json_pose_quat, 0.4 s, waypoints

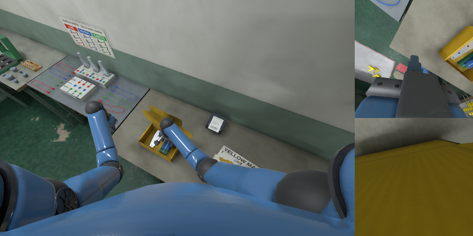R 439 54 65, -7 4 -100, -51 -86 0, 64. L 490 384 179, 0 1 -100, -7 -100 -1, 0. Base. Camera 99 -2 944, 52 -2 -86, -3 -100 0
{"right": {"position": [0.439, 0.054, 0.065], "rotation": [0.012, -0.963, 0.265, 0.040], "gripper": 0.064}, "left": {"position": [0.490, 0.384, 0.179], "rotation": [0.003, -0.999, 0.036, 0.001], "gripper": 0.000}, "base": [0.000, 0.000, 0.000]}

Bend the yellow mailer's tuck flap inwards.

{"right": {"position": [0.442, 0.053, 0.151], "rotation": [0.046, -0.961, 0.261, -0.078], "gripper": 0.045}}
